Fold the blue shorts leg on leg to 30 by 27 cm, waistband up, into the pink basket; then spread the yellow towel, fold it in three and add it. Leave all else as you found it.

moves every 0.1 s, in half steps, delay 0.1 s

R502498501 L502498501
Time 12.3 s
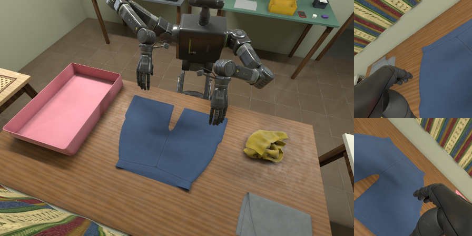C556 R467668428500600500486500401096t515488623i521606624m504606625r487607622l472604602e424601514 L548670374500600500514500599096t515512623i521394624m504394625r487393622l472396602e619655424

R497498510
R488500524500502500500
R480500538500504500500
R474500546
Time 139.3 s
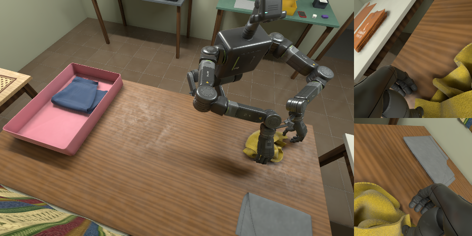C556 R613705334499599510505510401036t515522625i521572625m504573625r488573622l473575610e536647378 L666714364493599507429490570034t515477625i521429626m504429626r488428622l472426609e708663435

R500498503t500507500i500495500m500495500r500495500l500496500 Lt500494500i500507500m500506500r500505500l500505500
R499498504 L497498503
Ri500495500m500495500r500495500 L496498505i500507500m500506500r500505500l500505500
R499498504t500506500i500495500m500494500r500495500l500496500 L496498505t500494500i500507500m500506500r500505500l500505500
R501498506t500505500i500495500m500495500r500495500l500495500 L498498506i500507500m500506500r500505500l500505500
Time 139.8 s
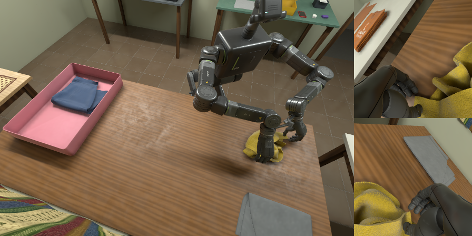C556 R613705335499599510505510401023t515529625i521566625m504566626r488567622l473571610e536647378 L665714365493599507429490570020t514472625i521437626m504436626r488434622l472432609e708663435

R499498507t500506500i500495500m500494500r500495500 Lt501495499i500507499m500506499r500505500l501506500
R499498507t500506500i500495500m500494500r500495500l500494500 L499500504t501494499i500507499m500506499r500505500l501506500
Rt500506500i500495500m500494500r500495500l500494500 L497500503i500506500m500506500r500505500l500506500
R501498506t500506500i500494500m500494500r500495500l500494500 L496500505t500496500i500505500m500505500r500505500l500506500
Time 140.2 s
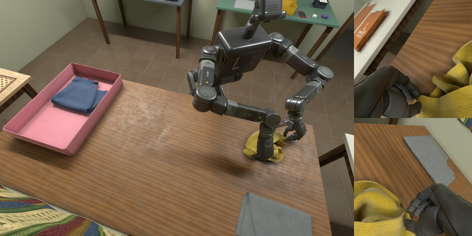C556 R613705336499599510505510401009t515535625i521560626m504559626r488561622l472564610e536647378 L665714365493599507429490570007t515466624i521445626m504443625r488440622l473439609e708663435

R501498506t500507499i500494500m500494500r500494500l500494500 L496498505t500496500i500506500m500505500r500505500l500506500
R501498506t500507500i500494500m500494500r500494500l500494500 L498498506i500506499m500506500r500505500l500506500
R501496506t500507499i500494499m500494499r500494500l500494500 Lt500496500i500505499m500505500r500505500l500506500
Ri500493499m500494499r500494500l500494499 L499500504t500495500m500506500r500505500l500506500
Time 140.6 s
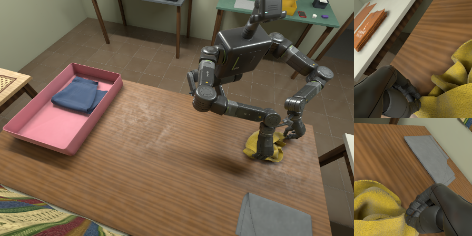C556 R613705336499599510505511401000t515542625i521554626m504552626r488554622l472556610e535647378 L665714366493599507429490570000t515464625i521450626m504450626r488446622l472447610e708663435

Rt500505499i500493499m500495500r500494500l500494499 Lt500494500i500504499r500505500
R499498502r500495500l500494500 Lt500493500r500505500
Rt501511496i499493497m500497498 Lt500492499
Rt503530487i498485493m501493495l501498500 Lt500491499
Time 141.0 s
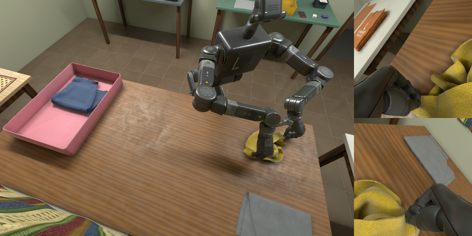C556 R613705337499599510505510401000t515542626i521550626m504548626r488547622l472549610e535647378 L664714366493599507429490570000t515461626i521451625m504453626r488452622l472451610e708663435

Rt506544475i497477488m501489493 Lt501487495i499505498m500503498
Rt508546472i497476487m502488493 Lt503471486i498515493m501508495
Lt506455474i497524487m502512492
Rm500487492 Lt508454472i496527485m502512492
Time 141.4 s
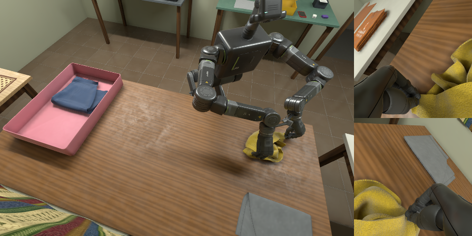C556 R613705336499599511505511401000t513549623i522550626m503548625r488547622l473549609e535647378 L664714366493599507429490570000t513454624i521451625m504454625r488453622l472451610e708663435

Lt508457474
hold
Li496525486m502513493
Lt508462475
hold
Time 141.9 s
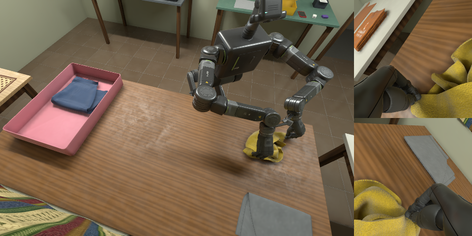C556 R613705337499599510505510401000t513550623i522549625m504549625r488547622l473549609e535647378 L664714366493599507429490570000t514450623i522452625m504452626r488453622l472451610e708663435

hold
hold
hold
hold
Li496525486
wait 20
R500490500t508536476i496478488m501488493r500501500l499501500 L500492500t507464476i496524487m501512492r500499500
R500480497t505518490i498492495m500500498r499509501l497509502 L501486498t504482490i498507497m500500497r499491501l497492501
R500472497t502485501i500512500m499519502r499525502l498519502 L504480495t502514501i500487501m500482500r499478501l498481501
R498472496t501472502i499525500m499521500r499524500l500525500 L504478495t501532502i501476501m499474501r499474500l500474500
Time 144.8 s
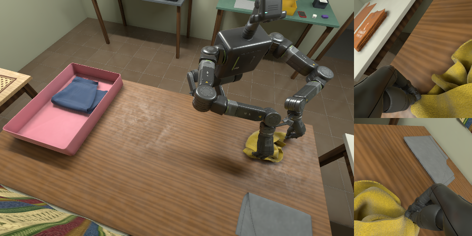C556 R613703336499599510505511401000t514551622i522552626m504551625r487552623l471554610e535646378 L665713366493599507429490570000t513449622i522449626m504450625r487448622l471447610e708662434

R498476496502500501500t502472503i499521500r501516499 L504476495t502531503i501477500m499479502r501483499
R499480494504502501500t500476501i499516500m501513499r501509498 L503478497502500501500t501524501i499483499m500485500r501490499
R501484496508500499500t500488500r501506499l501506499 L503480497503500503500r501495499l501495499
R499486494513500500500e511490499 L501484498503502505500r500497500l501497499
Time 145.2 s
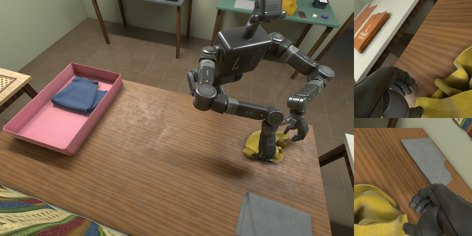C556 R613699335499599512504512401038t515521625i521575625m504573626r487574622l471575610e536644378 L665709364493599508429489570040t515480625i522425626m503426626r488425622l472424610e708660434

R499488494516500500500 L501486498505504507500
R499490494517500501500 L500488500507504508500
R501494496514500501500 L500490500508504506500
R500494497514500501500 L500492500508504506500
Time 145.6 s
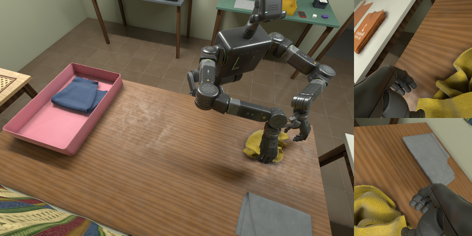C556 R613697334499597523504523403044t515518625i521576625m504576625r488577622l472578609e538643378 L665707364488599512431483571044t515483624i521424625m504423625r488423622l472421609e708660434

R500494497513500500500 L498492499505504507500
R500496500513500500500 L500494500505502507500
R500498500510500500500 L499496502505502504500
R502498501507500501500 L499498502505502504500e498492499
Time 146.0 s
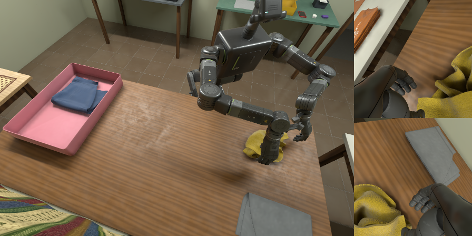C556 R613697333499595530504530405044t515517625i521576625m504576625r488577622l472578609e540643377 L665706364485598516433478571044t515483624i521424625m504423625r488423622l472421609e708659434

R500496500504500501500 Le498492499
L500496503
hold
hold
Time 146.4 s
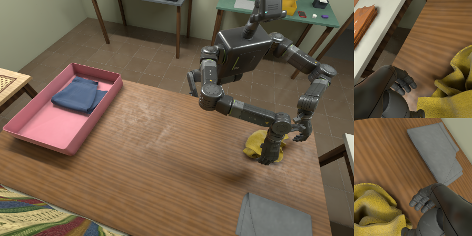C556 R613697333498594534504534406044t515517625i521576625m504576625r488577622l472578609e542643377 L665706364484597518434476571044t515483624i521424625m504423625r488423622l472421609e708658434

hold
R502502501504504498500 L500502503502492501500
R502504501508508499500 L502504504503482503500
R502508501513510500500 L502506504502476504500
R502508501513510500500 L502506504502476504500
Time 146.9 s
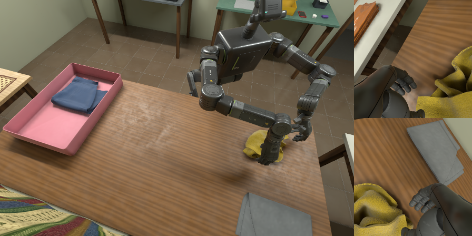C556 R613698333500593538501538407044t515517625i521576625m504576625r488577622l472578609e543644377 L665706364481597518429474566044t515483624i521424625m504423625r488423622l472421609e707659433

R500508503511510499500 L502506504502476504500
R500508503511510499500 L502506504503476503500
R500510503511508499500 L502508504503476503500
R500510503510508500500 L502508504503478503500
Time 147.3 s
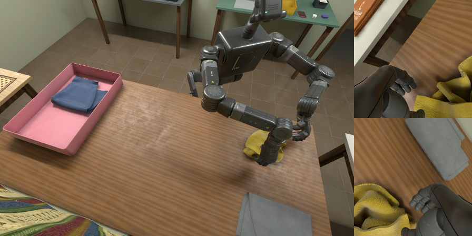C556 R613700334503589545495545411044t515517625i521576625m504576625r488577622l472578609e546646377 L665708364476596516420471553044t515483624i521424625m504423625r488423622l472421609e706661433

R500512503507506501500 L500510503502482504500
R500514503506506499500 L500510503500488503500
R499516504 L499512504
R499516504 L500512503
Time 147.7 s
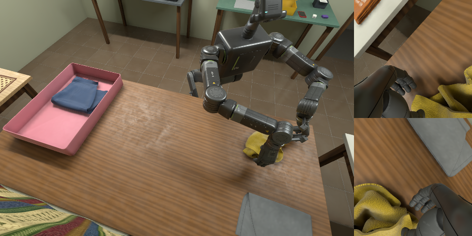C556 R613703334505587550492550414044t515517625i521576625m504576625r488577622l472578609e547648377 L665710365473595514416469544044t515483624i521424625m504423625r488423622l472421609e705662432

R501516506 L499514502
R501516506 L499512502
R499510507 L497506503
R498504506 L497502503500500500500
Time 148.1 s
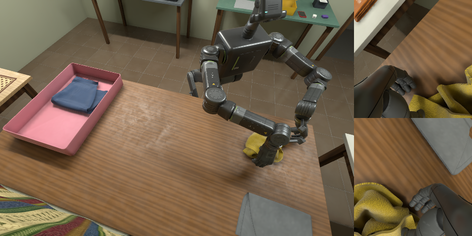C556 R614706335505587550492550414044t515517625i521576625m504576625r488577622l472578609e546649377 L665713365473595514416469544044t515483624i521424625m504423625r488423622l472421609e705664433

R499500507
R501498508 L496502505
R501498511 L493502505
R501498511 L489502507
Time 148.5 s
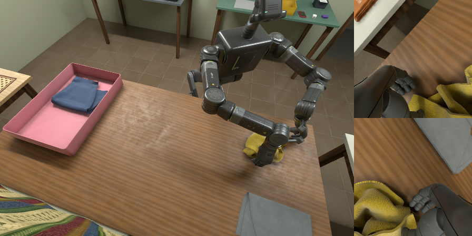C556 R614707336505587550492550414044t515517625i521576625m504576625r488577622l472578609e546650377 L665713365473595514415470544044t515483624i521424625m504423625r488423622l472421609e705664432

R501498511 L488502508i500500501
R500498513 L487502510
R502496514 L487502510
R502496514 L486502512
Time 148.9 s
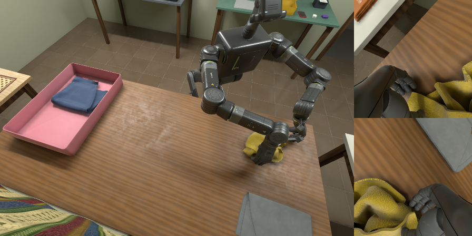C556 R614707337505587549492550414044t515517625i521576625m504576625r488577622l472578609e545650377 L663713365473595513415470544044t515483624i521423626m504423625r488423622l472421609e705664432

R500496516e498492499 L484504510
R502496517 L483504512
R502496517 L483504512
R502498517 L483504512
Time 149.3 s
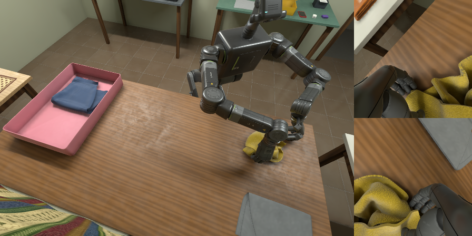C556 R614706340505587549492550414044t515517625i521576625m504576625r488577622l472578609e544649377 L660713367473595513415470544044t515483624i521424626m504423625r488423622l472421609e704664432

R500498513 L487504510
hold
Li500500499
hold
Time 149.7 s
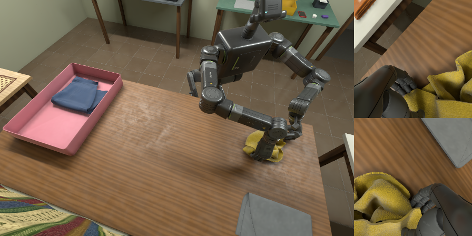C556 R614706342505587549492550414044t515517625i521576625m504576625r488577622l472578609e543649377 L659713368473595513415470544044t515483624i521424626m504423625r488423622l472421609e703665432

hold
R500494500499500502500t500503500i500499500m500499500r500499500l500499500 L497502503t500499500m500501500r500501500l500502500
Rt500507500i500495500m500495500r500495500l500495500 L499502502501500498500t500495500i500504501m500505500r500505500l500506500
R498492499496500502500 L499504502500500497500r500505500e498494496
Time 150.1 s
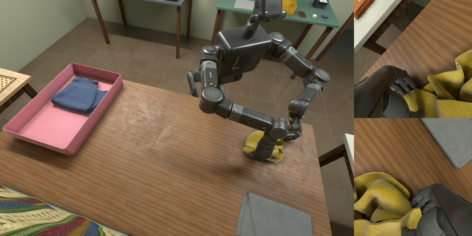C556 R614706342505587549491549413040t515520625i521575625m504575625r488576622l472577609e543648377 L659713368473595514415470544042t515482624i521424625m504425625r488425622l472423609e703665431

R498492499t500505500i500495500m500495500r500495500l501495500 L500504503498500496500t500495500m500505500r500505500l500506500
R498492499496500499500t500505500i500495500m500495500r500495500l501495500 L500504503498502496500t500496500i500505500m500505500r500505500l500506500
R500492500496500499500t500505500i500495500m500495500r500495500l500495500 L502504501t500496500i500505500m500505500r500505500l500505500
R500492500494500501500t500505500i500495500m500495500r500495500l500495500 L502504501500500497500t500496500i500505500m500505500r500505500l500505500
